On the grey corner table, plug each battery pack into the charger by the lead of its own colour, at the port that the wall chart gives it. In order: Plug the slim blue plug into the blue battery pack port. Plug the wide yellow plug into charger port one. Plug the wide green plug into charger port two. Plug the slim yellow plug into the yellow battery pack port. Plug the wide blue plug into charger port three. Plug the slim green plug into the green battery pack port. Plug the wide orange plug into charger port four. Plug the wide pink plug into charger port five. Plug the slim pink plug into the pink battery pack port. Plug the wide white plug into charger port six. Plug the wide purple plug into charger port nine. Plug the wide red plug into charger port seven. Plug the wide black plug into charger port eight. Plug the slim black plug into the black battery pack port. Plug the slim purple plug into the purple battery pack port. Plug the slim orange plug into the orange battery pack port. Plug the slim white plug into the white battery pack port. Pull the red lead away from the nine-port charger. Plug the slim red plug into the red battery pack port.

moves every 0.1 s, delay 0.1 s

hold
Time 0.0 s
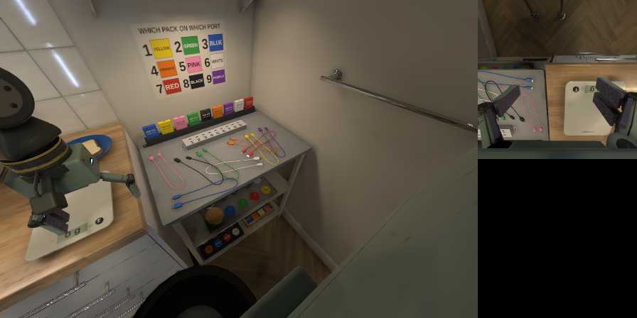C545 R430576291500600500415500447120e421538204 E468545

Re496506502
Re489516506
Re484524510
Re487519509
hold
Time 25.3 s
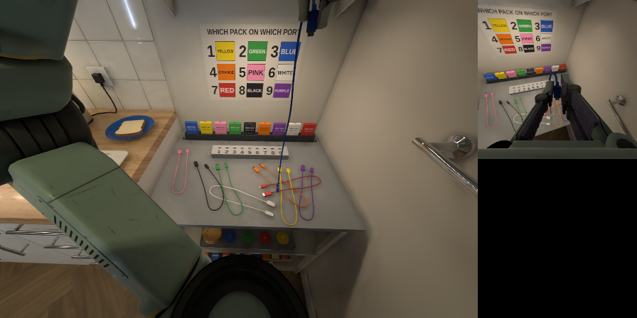C545 R523498321530559575595481476012e439524283 E501545

R462503505496480489500e484508481
R456505506497481489500e479511474
R448508508497481489500e474516465
R444511509498481489500e474519462
R443515510499481490500e474522455
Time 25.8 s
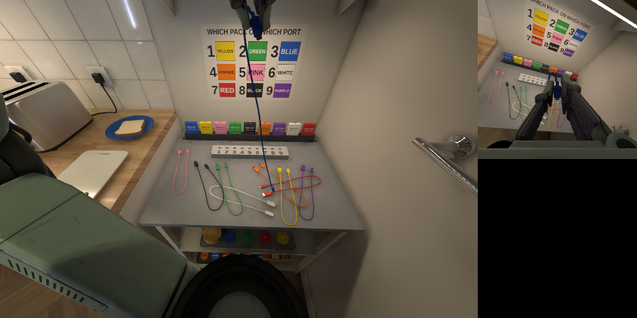C545 R501501325516559579592462510012e428531269 E501545

R444518511502481491500e477524458
R447522513506480493500e480528464
R452526515511479495500
R455532519513479497500
R458537522514482499500
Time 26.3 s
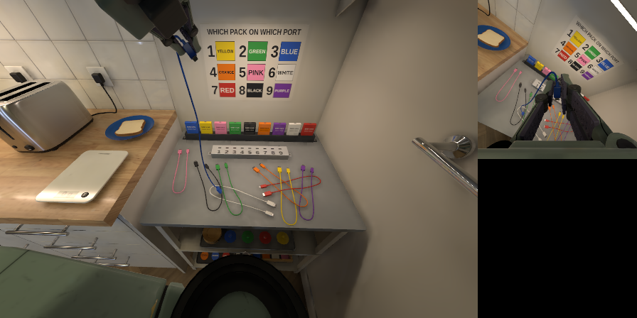C545 R474512332494549587577447536012e417546252 E501545

R462545527513486502500e486548485
R466552533513489504500e488554489
R471559540513492506500e491560496
R477560545512495507500e495560503
R481558549512497509500
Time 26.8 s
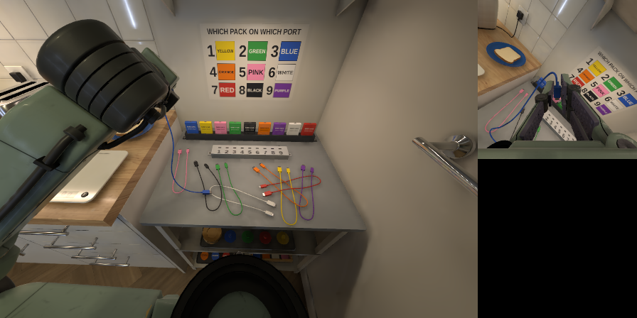C545 R456537349474527592572442538012e412574248 E501545

R484551549511498510500
R491533534507499508500
hold
R501501501
hold
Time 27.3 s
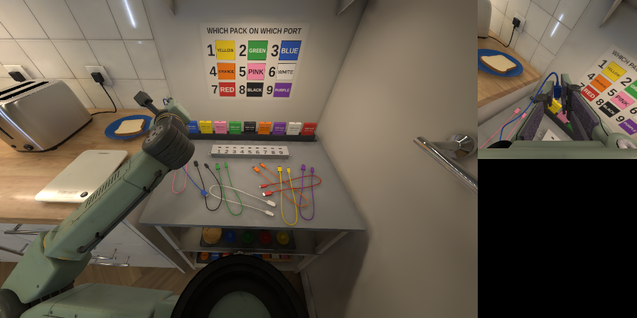C545 R450554364469513594577445533012e413589251 E501545

hold
R501500501e499490496
Re497474487
R500499500e497463481
hold
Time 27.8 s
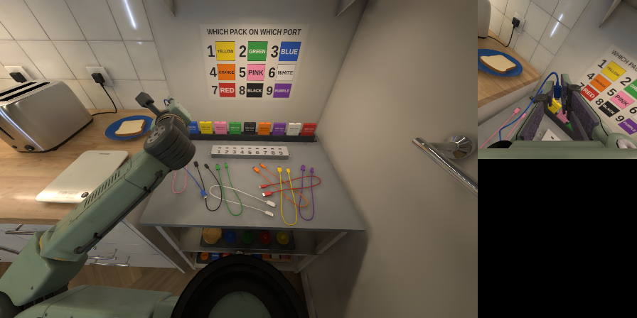C545 R451554365468513594577446533012e412581247 E501545

Re501454477
Re504445475
Re507447477
Re509456482
Re512455483
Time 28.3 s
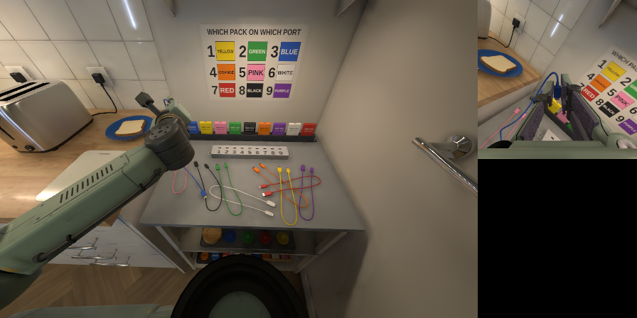C545 R451554365469513594577445533012e414558237 E501545

Re514455485
Re515459487
Re511473492
R500501500
hold
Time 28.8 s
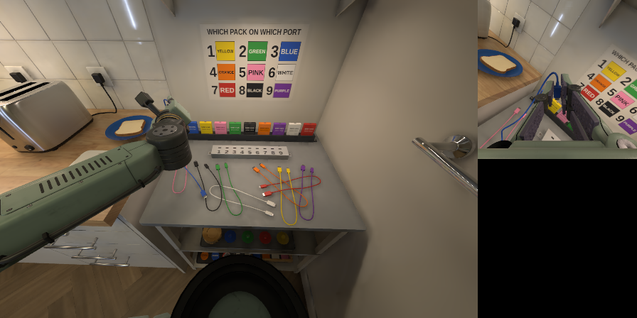C545 R451554365469513594577445533012e420542232 E501545

hold
hold
R491514524503501505500
R483528548506502510500
R479538563504505513500
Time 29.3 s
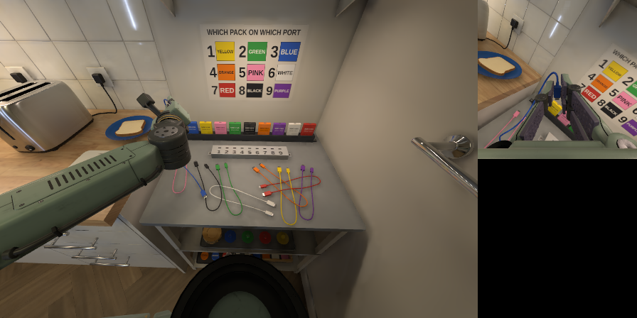C545 R447559374469507595581449530012e416549241 E501545

R481534560500508513500
R483530557498510514500e497519536
R484532558497512515500
R489537557497513516500
R495538551497513516500
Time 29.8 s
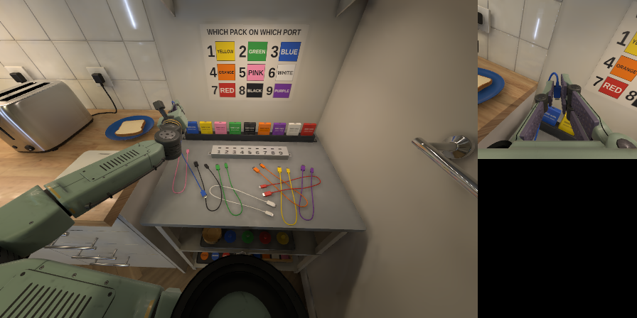C545 R439575401483503598594470517012e414559257 E501545

R502537541498511515500
R507534533499510514500
R508526521499508511500
R506516512500506508500
R504508505500504506500
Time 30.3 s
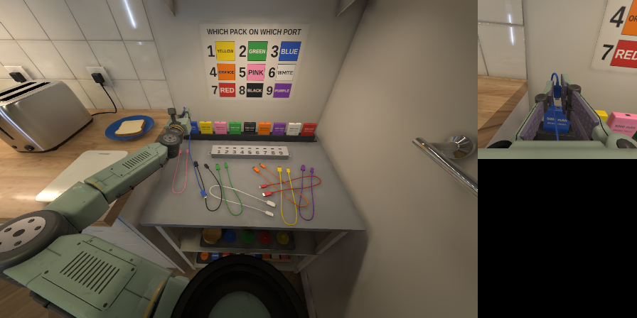C545 R441591419500503600600494500012e416574272 E501545

R503505503500503504500
hold
R500501501500501501500
hold
hold
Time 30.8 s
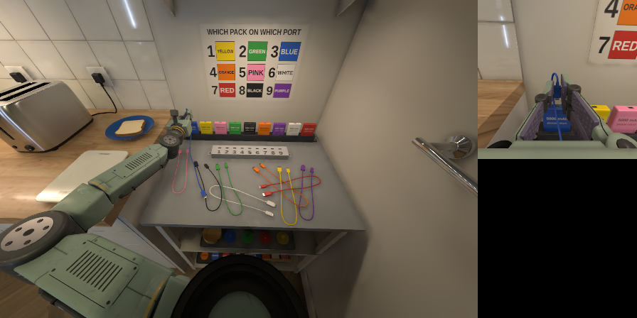C545 R442592420503503600600498497012e416576273 E501545

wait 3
R501504499
R501507498
R500507498
R500504499
R500502500
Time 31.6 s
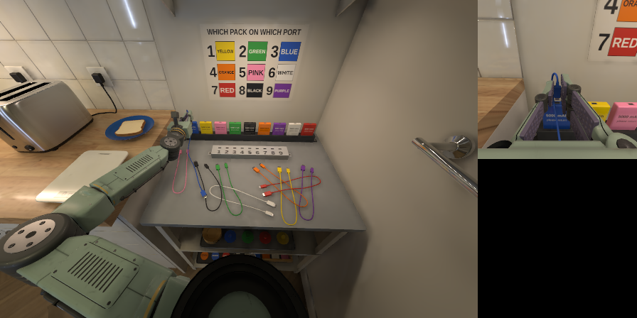C545 R442594419503503600600498497012e416578272 E501545

hold
hold
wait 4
R500501500
R500503500
R500505500
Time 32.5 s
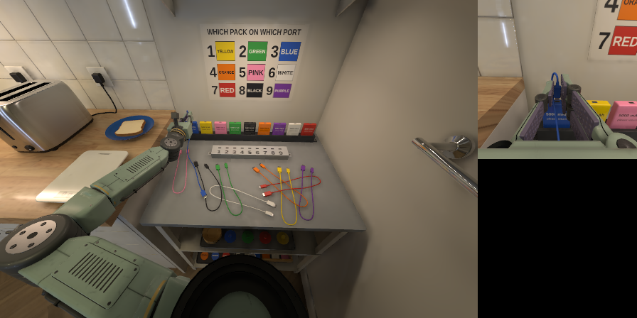C545 R442595419503503600600498497012e416578272 E501545

R500507500
R500507500
R500509500500500500500
R500509501
R500509502499500500500
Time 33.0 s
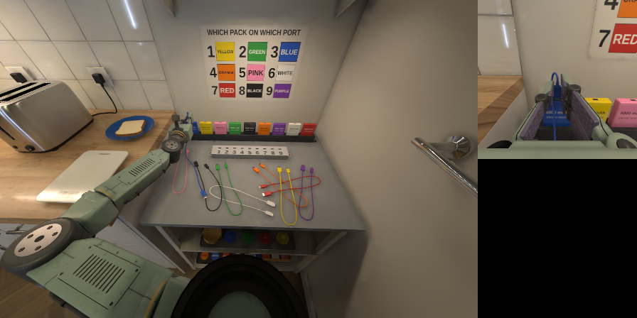C545 R442597420503502600600498497012e416583273 E501545

hold
hold
R500508499
R500508497
hold
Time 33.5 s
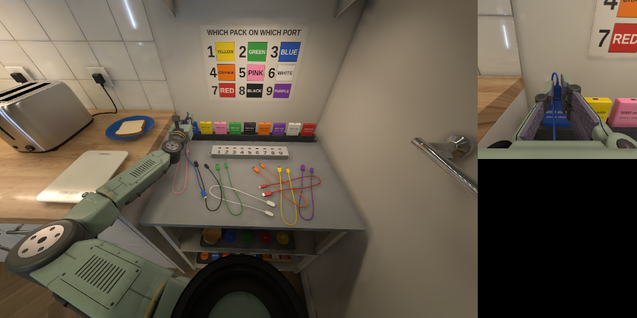C545 R442597420503501600600499497012e416584272 E501545

hold
R500510500
R500512501
R500513501
hold
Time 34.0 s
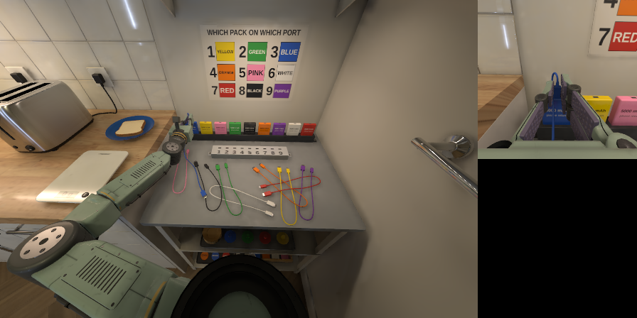C545 R442598420503501600600499497012e416585272 E501545

hold
hold
R500505501
R500501501
R500499500
R500498500
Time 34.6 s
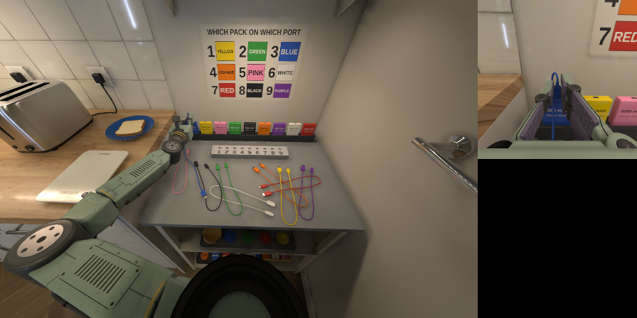C545 R442598420503502600600498497012e416583272 E501545

hold
hold
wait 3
R500500500
R500501500500500500510
R500502500500500500506
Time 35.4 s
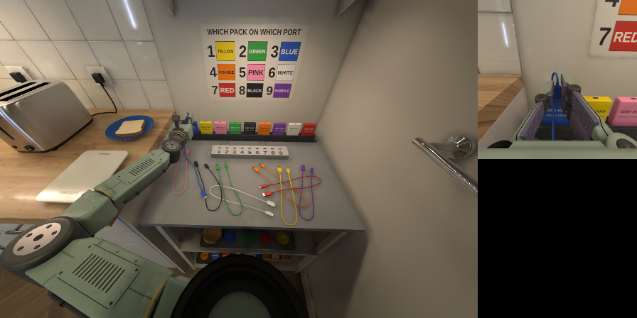C545 R442597420503503600600498497012e416581272 E501545

hold
hold
hold
hold
R500500499
R500499495
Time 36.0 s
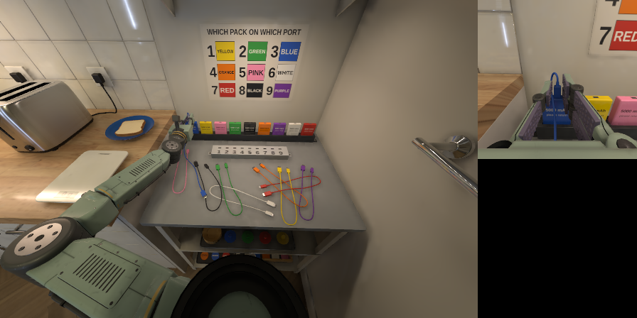C545 R442598419503503600600498497018e416582272 E501545

R500498488
R500497477
R502497466500500500505
R508495456500500499500
R515491449498500496500
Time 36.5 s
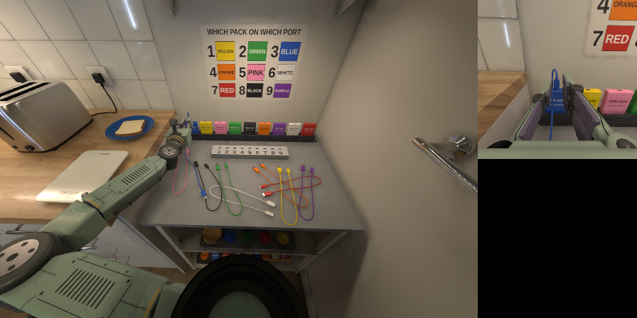C545 R443597408503503600600498497020e414580264 E501545

R524486452494500488500
R531485457489499478500
R537487466485496470500
R539490472482494466500
R543492476481492466500e514446503
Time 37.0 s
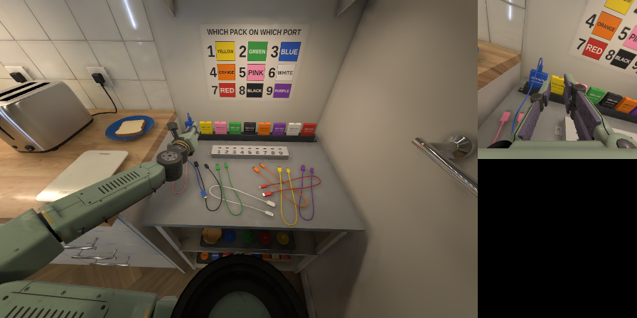C545 R459590385503522598591460506023e414555249 E501545

R545493479481490466500e510469509
R548496482481488467500e504491518
R550500483482486467500e501507529
R552502484482484469500e503505539
R552502486482483471500
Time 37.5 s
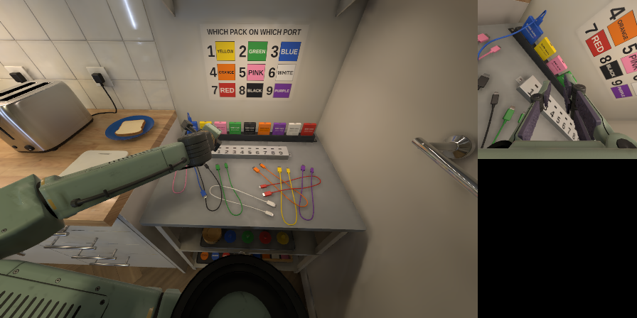C545 R483589375503550586550424542023e417549259 E501545

R552500488482481473500
R552501489482479473500e520489553
R552502490482477474500e523498558
R550504491483476476500e526508561
R551508493482474477500
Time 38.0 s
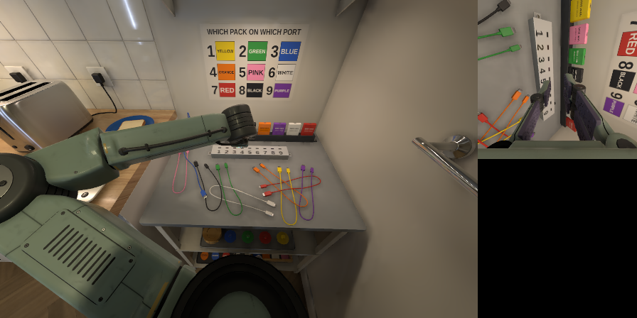C545 R506589370503572570498430572023e424546280 E501545

R550513494482472478500
R549517495482470480500
R545519496482469482500e540502544
R542522498482468484500e541503539
R540524499481465485500e540507536
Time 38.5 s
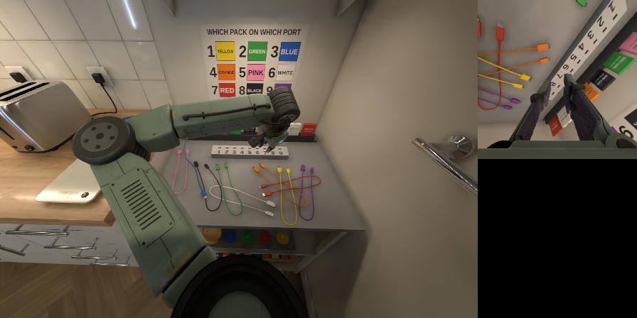C545 R533598367502591542434469569023e447549312 E501545

R536525499481463487500e538511532
R530524500481462489500e534514527
R520521500484467492500e526513519
R511516500487474495500e514511511
R504512499492483497500
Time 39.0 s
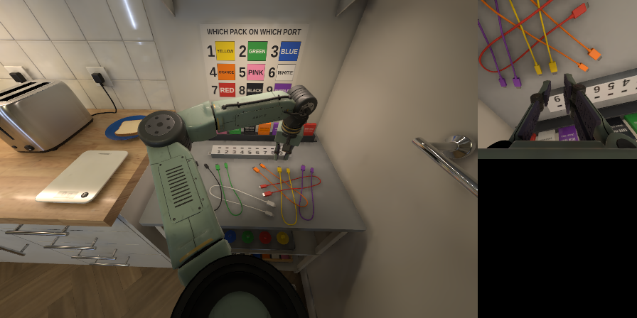C545 R546609366501599513403498523023e462555324 E501545

R501509500496490499500
R500507500498495499500
hold
hold
R500500500
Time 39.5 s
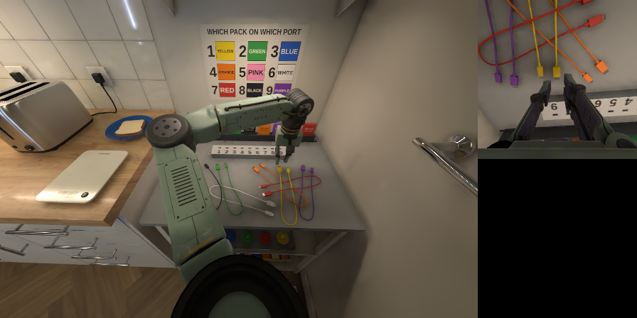C545 R547612366502600508401500513023e463557325 E501545

hold
hold
R500508495
R499515490500499500500
R499519488500498500500
R499518489500498500500
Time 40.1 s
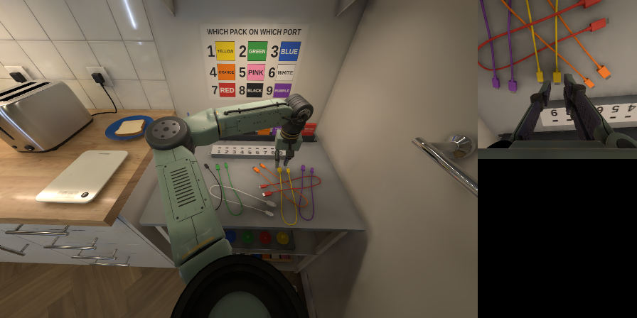C545 R546616364501600509401500513023e462558325 E501545

R499516493e497503499
R499514497e499503500
R500510499
R501509500
R500507500
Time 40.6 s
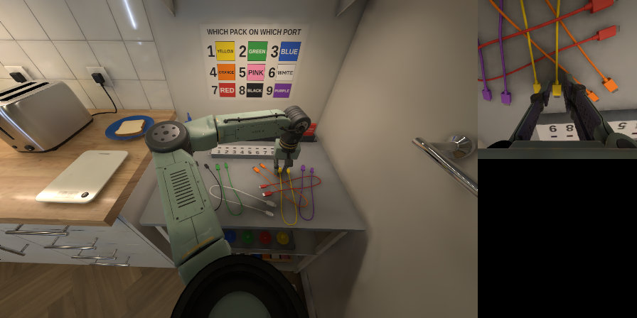C545 R546624361501600509401500511023e461561325 E501545

R500505500
hold
hold
hold
R500505501496500500500
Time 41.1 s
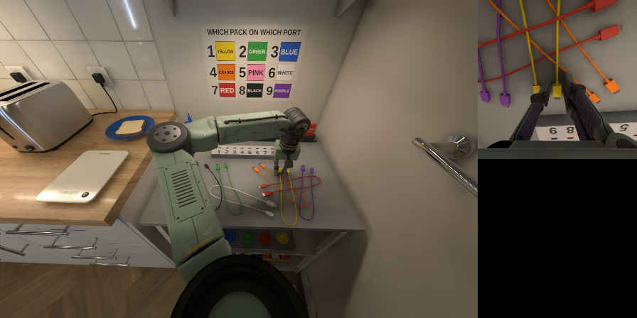C545 R546624361501600509401500511023e461562325 E501545

R500506501492500501500
hold
R500505500497500500500
hold
R500504500
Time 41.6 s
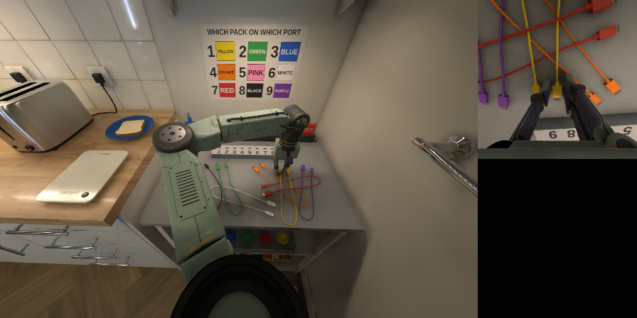C545 R546625362500600501401500511023e463563327 E501545

hold
hold
R500504500501500499477
hold
hold
hold
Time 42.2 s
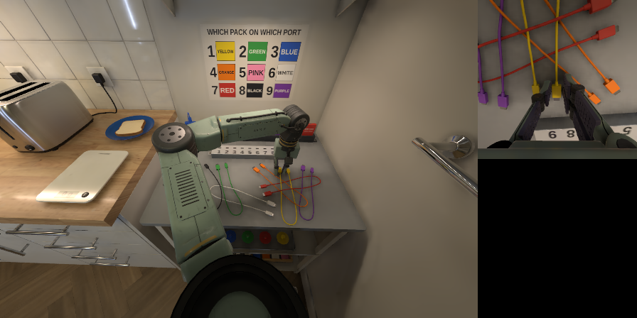C545 R546625362500600501401500511017e463563326 E501545

hold
hold
hold
hold
hold
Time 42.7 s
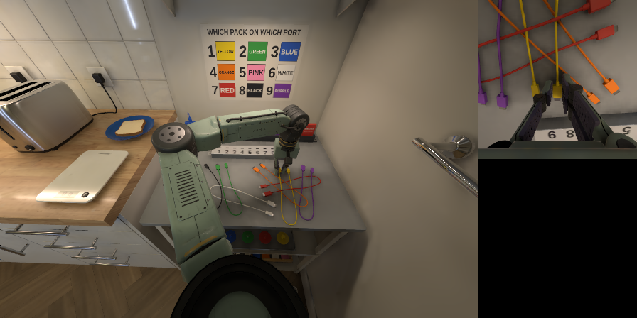C545 R546625362500600501401499511016e463563326 E501545

hold
R501499499
R500492499500500499500
R498480498500501499500
R494468497500505500500e495483494
R487462493502517499500e486480488
R478464489504529499500
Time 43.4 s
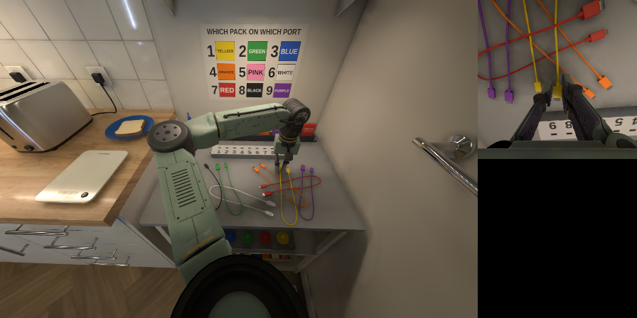C545 R545617361501600501401501514016e461560325 E501545

R470473484506537499500
R466483480506540500500
R466486476506542501500e462507472
R469484473507542502500e464506470
R476479470507541502500e470504472
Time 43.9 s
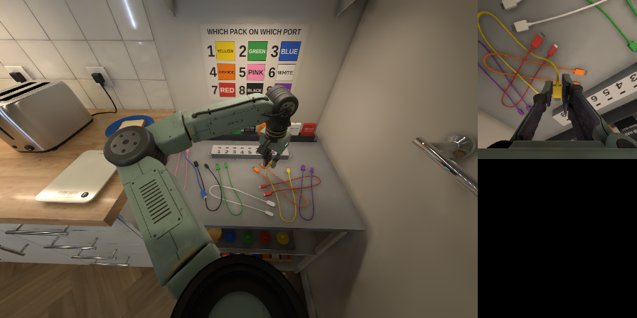C545 R531604352506599510428497569016e444558313 E501545

R483476468507539503500
R486473466508540504500
R488472465509539504500
R491471466509539505500e485490477
R495469467509540506500e488483478
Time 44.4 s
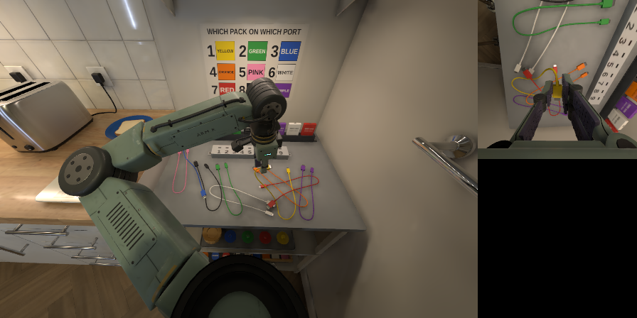C545 R521590334512597521497479598016e430559298 E501545

R502467470509539507500e495481486
R508465473510539507500e500479490
R513464476510538508500e505480500
R516462477511538508500e512485510
R517462478511538509500e513479507
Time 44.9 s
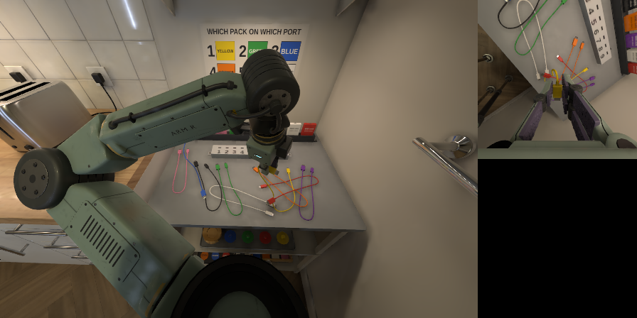C545 R523573320516594529562467571016e431550295 E501545

R517461480512538509500e514475504
R517460483512537510500e516479510
R516458488513537511500e522485519
R514457494514537512500e520479510
R513454498514536512500e518477505
